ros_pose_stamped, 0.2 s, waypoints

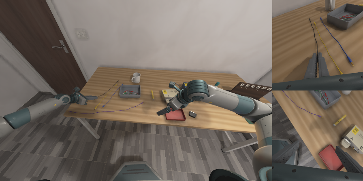R 471 -211 170, 32 20 -92, 64 -76 6, 128. L 691 345 36, 59 -47 -65, -63 -78 0, 7. Base. Camera 136 -3 673, 70 -3 -71, -4 -100 0
right_pose: {position: {x: 0.4714, y: -0.2114, z: 0.1699}, orientation: {x: -0.919, y: -0.342, z: -0.191, w: 0.040}}
right_gripper: {position: 0.1280}
left_pose: {position: {x: 0.6914, y: 0.3447, z: 0.0356}, orientation: {x: 0.858, y: -0.302, z: 0.393, w: 0.138}}
left_gripper: {position: 0.0066}
base: {forward: 0.0000, left: 0.0000, turn_left: 0.000}

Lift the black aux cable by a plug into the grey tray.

right_pose: {position: {x: 0.4713, y: -0.2114, z: 0.1700}, orientation: {x: -0.919, y: -0.342, z: -0.191, w: 0.040}}
left_pose: {position: {x: 0.7306, y: 0.3193, z: 0.0871}, orientation: {x: 0.858, y: -0.302, z: 0.392, w: 0.137}}
left_gripper: {position: 0.0005}
